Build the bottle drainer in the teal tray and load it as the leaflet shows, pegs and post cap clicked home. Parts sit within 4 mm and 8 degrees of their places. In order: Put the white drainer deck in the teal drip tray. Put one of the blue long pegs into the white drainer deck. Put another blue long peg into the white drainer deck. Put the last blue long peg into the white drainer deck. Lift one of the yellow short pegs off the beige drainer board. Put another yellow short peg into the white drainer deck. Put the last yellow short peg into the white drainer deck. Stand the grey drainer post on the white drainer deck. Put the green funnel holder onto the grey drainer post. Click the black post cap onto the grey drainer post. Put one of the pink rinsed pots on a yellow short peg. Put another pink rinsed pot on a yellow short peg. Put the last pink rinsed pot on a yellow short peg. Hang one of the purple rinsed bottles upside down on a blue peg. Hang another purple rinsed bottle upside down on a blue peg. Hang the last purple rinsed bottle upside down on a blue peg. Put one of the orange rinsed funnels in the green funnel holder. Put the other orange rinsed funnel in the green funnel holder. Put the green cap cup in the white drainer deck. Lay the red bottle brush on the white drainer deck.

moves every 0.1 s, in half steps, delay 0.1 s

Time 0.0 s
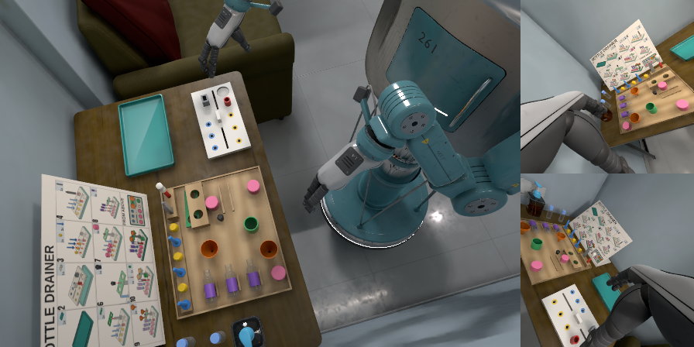C567 R470673401500600500420500440096t515488623i524605624m506606625e525640477 L526665311500600500580500559096t515512623i521394624m504394625e596667310

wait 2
Ri501500500
Ri502500500m501500500
Rm502500500
Rm502500500
hold
Ri501500500
hold
Ri500498501
R511500486500494500500t500505501i500491501m500494500
R528500463500486500500t500511501i500486501m500488500
R546500436500476500500t500511501i500488500m500488500
R561500415500468500500t500513500i500490500m500488500
R569500404500466500500t500512500i500489500m500488500
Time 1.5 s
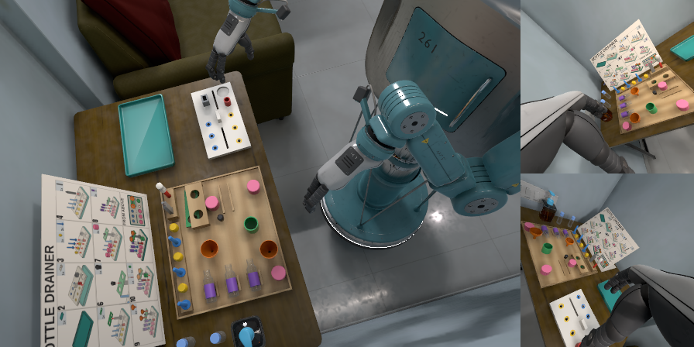C567 R477673391500600500428500431079t515499624i524591625m506595625e519640473 L526665311500600500580500559096t515512623i521394624m504394625e596667310

R571498402498464500500t500512500i500489500m500488500
R570498406498464500500t500512500i500489500m500488500
R565500411498466500500t500511500i500488500m500488500
R554500425498472498500t500510500i500493500m500488500
R542500445500480498500t500509500i500494500m500495500
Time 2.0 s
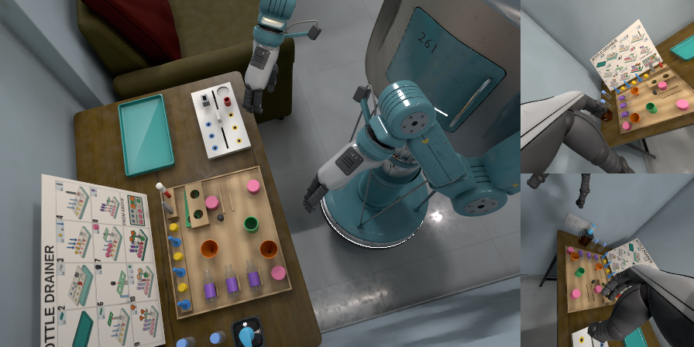C567 R495673367500600500453500412043t515516624i524574626m506576625e511650455 L526665311500600500580500559096t515512623i521394624m504394625e596667310

R525500468500488500500t500503500i500497500m500495500
R511500486t500503500
Rt500503499i500497499m500497499
Rt501515497i499492498m500493498
Rt500503500i500498500m500498500
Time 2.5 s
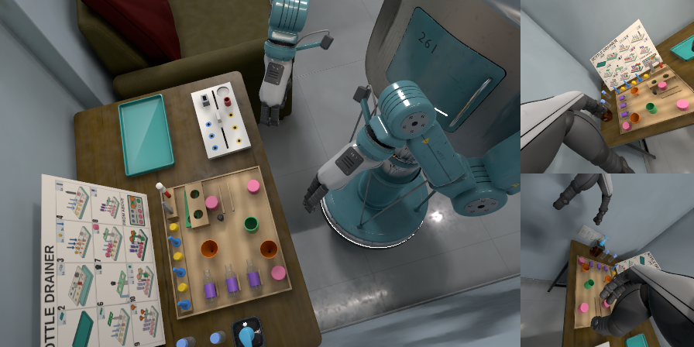C567 R500673361500600500460500408030t515524624i524569625m506569625e511652450 L526665311500600500580500559096t515512623i521394624m504394625e596667310

Rt501509498i500496499m500496499 B500499503
Rt499493501i501505501m500504501 B500496510
B501492520
R498500502 B501489530
Rt500497501i500501500 B501486539
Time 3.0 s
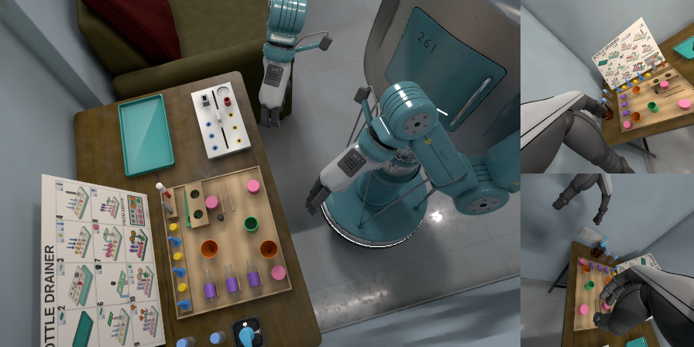C567 R499673358500600500464500407028t515526624i524569625m506569625e505652447 L528665309500600500578500563096t515512623i521394624m504394625e598667312

B501482547
B502479555
B503477562
B503475568
B503473572
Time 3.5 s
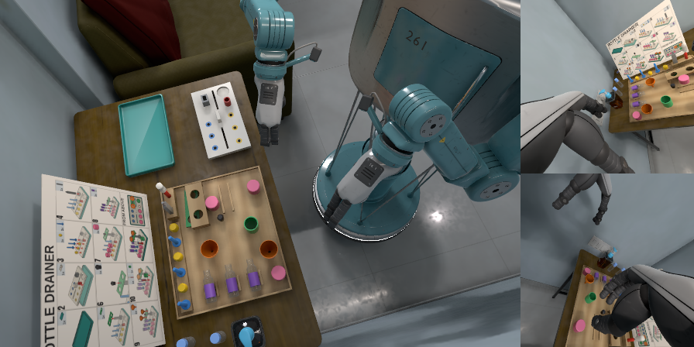C567 R497673345500600500484500401030t515524624i524569625m506569625e483652432 L536665303500600500563500577096t515512623i521394624m504394625e604668320

B503472575
B503471577
B503471578
B504471578
B504472576
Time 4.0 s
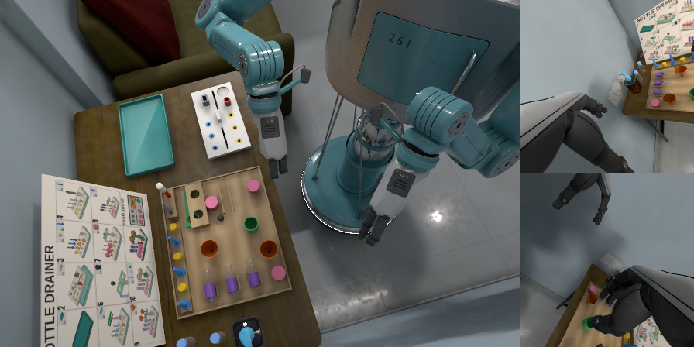C567 R500673326500600500514500401030t515524624i524569625m506570625e461652405 L549665298500600500538500593096t515512623i521394624m504394625e609668334

B503473573
B503474568
B502476563
B502479557
B502482549
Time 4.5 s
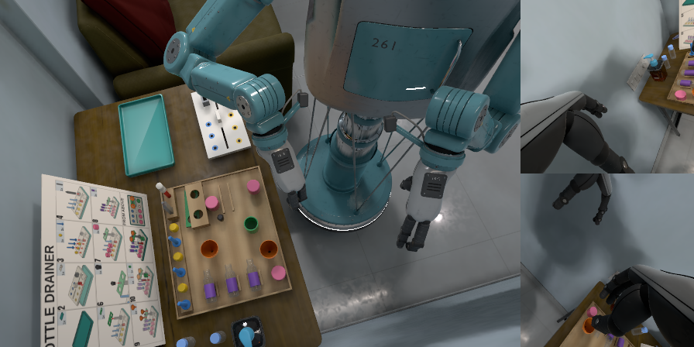C567 R507673311500600500540500408030t515524624i524569625m506570625e449652378 L562665296500600500512500599096t515512623i521394624m504394625e610668347

B502485541
B501488532
B500492522
B500496512
hold
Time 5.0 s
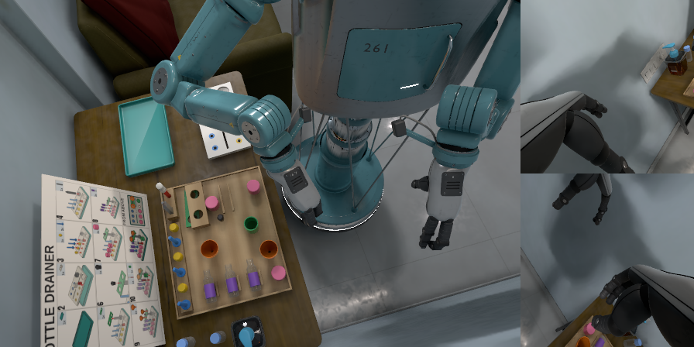C567 R512673304500600500551500414030t515524624i524569625m506570625e446652365 L568665297500600500499500600096t515512623i521394624m504394625e610667352

hold
hold
hold
R500502500 L500502500
R500514500e496508497 L500514500e500514498
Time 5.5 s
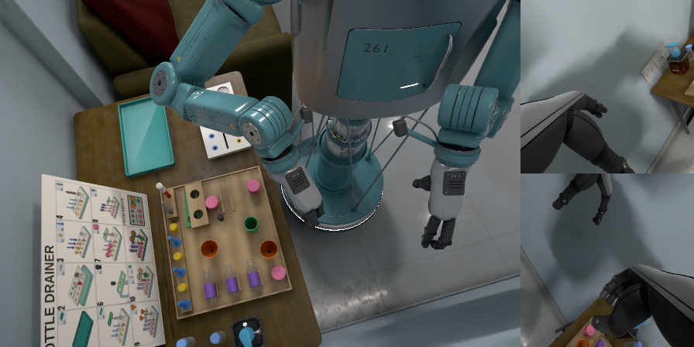C567 R512673304500600500551500414030t515524624i524569625m506570625e446652365 L568665297500600500499500600096t515512623i521394624m504394625e610668352

R500530500e493522494 L500532500e496532499
R500544498e493536494 L500546498e489548506
R500554498e494540499 L500554498e485554515
R500554500e494540501 L500554500e484554517
R500546502e493538496 L500546502e483550511
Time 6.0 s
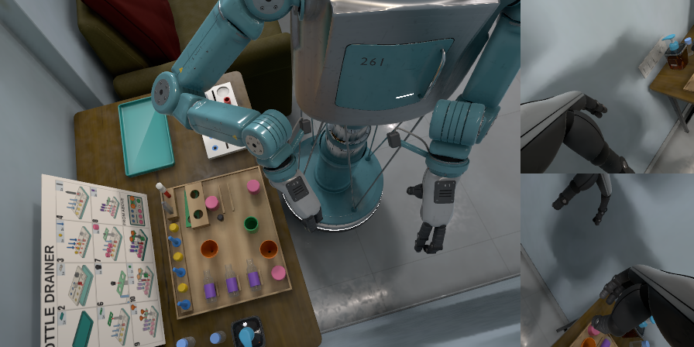C567 R512685304500600500551500414030t515524624i524569625m506570625e444661365 L568678297500600500499500600096t515512623i521394624m504394625e608680355

R500542500e493538494 L500542500e483548505
R500542500e493538493 L500542500e483548505
R500534500e494536491 L500534500e484544499
R500520500e494528489 L500520502e485534493
Re496510491 L500504500e491514494
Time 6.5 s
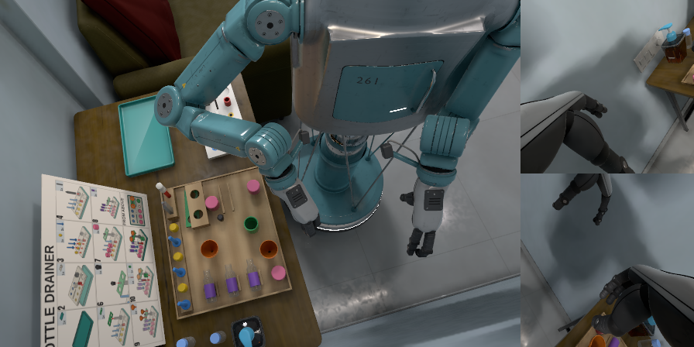C567 R512695304500600500551500414030t515524624i524569625m506570625e442671363 L568687297500600500499500600096t515512623i521394624m504394625e603692356

R500500500
hold
hold
hold
R472510506499486504500 L500502500
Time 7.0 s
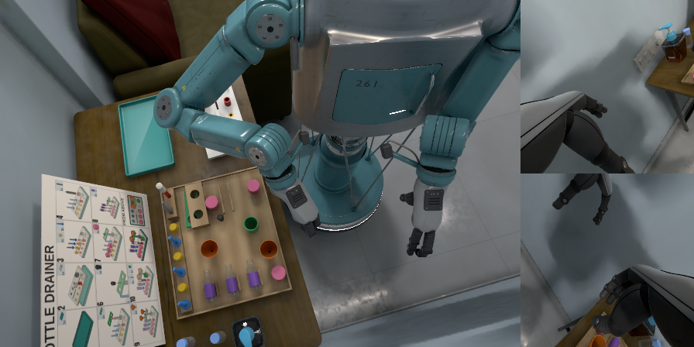C567 R512695304500600500551500414030t515524624i524569625m506570625e442670362 L568687297500600500499500600096t515512623i521394624m504394625e603692355

R442520515496470507500
R415528527494456509500
R404532537494450511500
R414528541494454511500
R430524543494460509500
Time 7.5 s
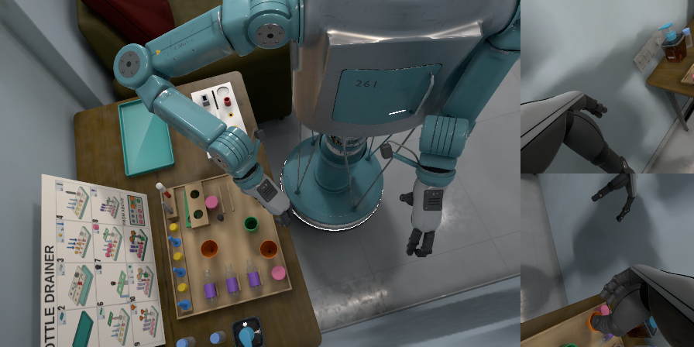C567 R491702312492600494579502438030t515524624i524569625m506570625e424639377 L568687297500600500499500600096t515512623i521394624m504394625e603692355

R438522544494462509500e494316472
R442520553494464509500
R443518560494468507500
R443520568496470507500
R444520582496468507500
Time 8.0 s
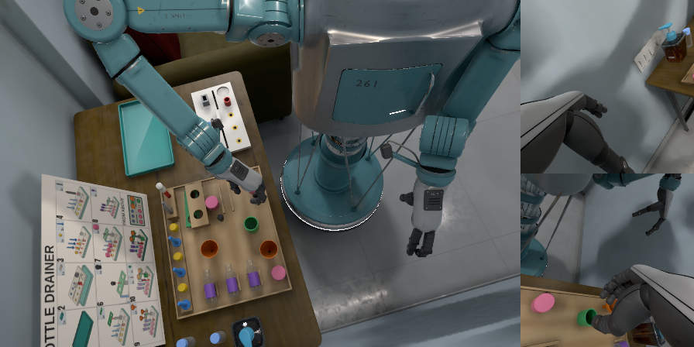C567 R475707326488598486594506466030t515524624i524569625m506570625e429597364 L568687297500600500499500600096t515512623i521394624m504394625e603692355

R451520600496468507500
R458516612497472505500
R464516617497474505500e492498527
R470516616497476505500e490504527
R472516617499478506500e488510526
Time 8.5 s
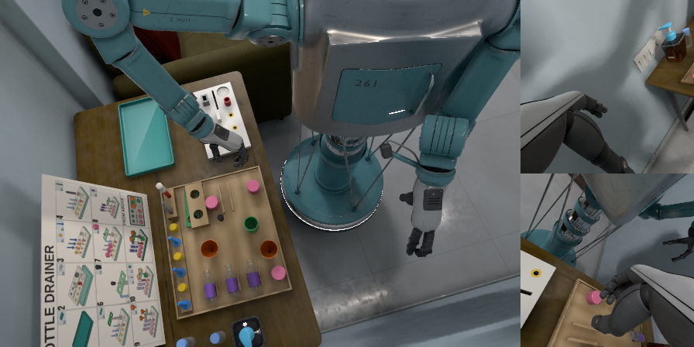C567 R464712355487597478599511490030t515524624i524569625m506570625e432592364 L568687297500600500499500600096t515512623i521394624m504394625e603692355

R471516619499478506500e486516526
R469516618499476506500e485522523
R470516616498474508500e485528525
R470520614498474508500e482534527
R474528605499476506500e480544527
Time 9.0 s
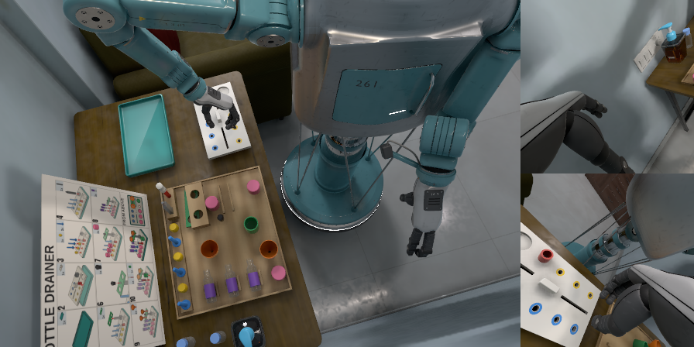C567 R456716386487595473598517512030t515524624i524569625m506570625e427598372 L568687297500600500499500600096t515512623i521394624m504394625e603692355

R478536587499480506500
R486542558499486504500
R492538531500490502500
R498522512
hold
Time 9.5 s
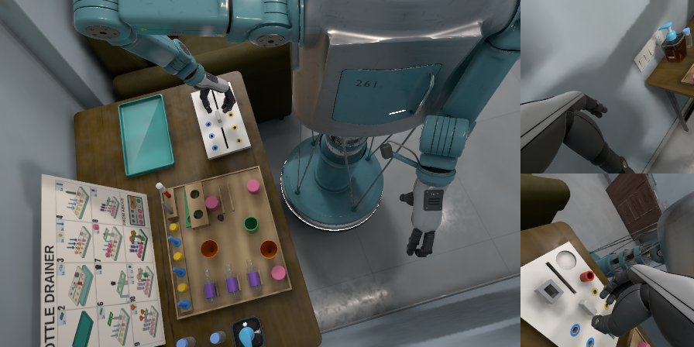C567 R452725400488594470595520524030t515524624i524569625m506570625e424610377 L568687297500600500499500600096t515512623i521394624m504394625e603692355

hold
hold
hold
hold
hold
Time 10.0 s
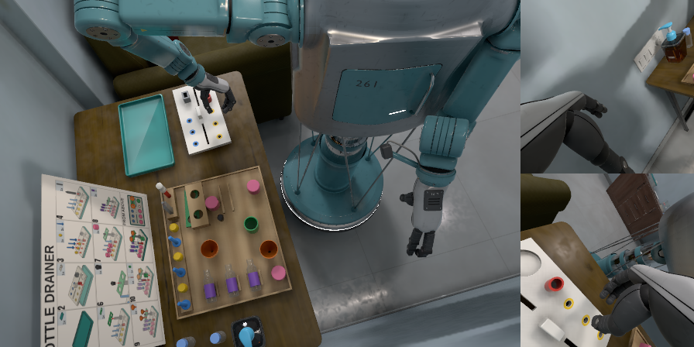C567 R452725400488595470595520524030t515524624i524569625m506570625e424609377 L568687297500600500499500600096t515512623i521394624m504394625e603692355

hold
R492494500509500504500
R482488500519500506500
R475490501525500507500
R473500503527500508500
